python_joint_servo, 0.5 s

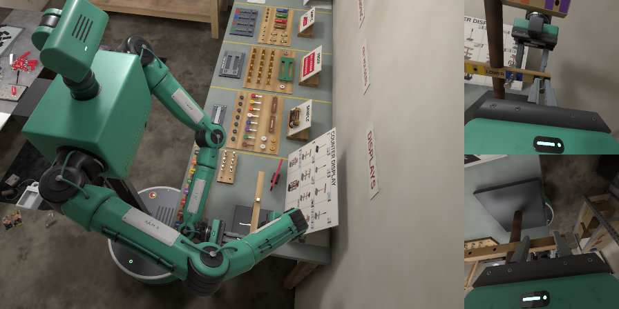R joints 83 20 -117 67 116 -81 -140, 587 -149 147, -48 -1 -88, 0 -100 1, 50. L joints 45 -10 -110 70 -40 -96 -69, 529 -179 142, 100 0 1, 0 -100 0, 9. Torso joints 830. Base. Camera 538 -515 1299, -8 51 -85, 99 17 1
right.servo_j([1.451, 0.345, -2.048, 1.168, 2.029, -1.420, -2.440])
right.gripper.move(0.050)
left.servo_j([0.777, -0.173, -1.925, 1.222, -0.700, -1.676, -1.200])
left.gripper.move(0.009)
torso.move(0.830)
base.move(0.000, 0.000, 0.000)

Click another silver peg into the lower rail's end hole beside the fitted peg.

right.servo_j([1.487, 0.315, -2.043, 1.131, 2.065, -1.466, -2.451])
left.servo_j([0.766, -0.168, -1.933, 1.246, -0.710, -1.700, -1.209])
left.gripper.move(0.023)
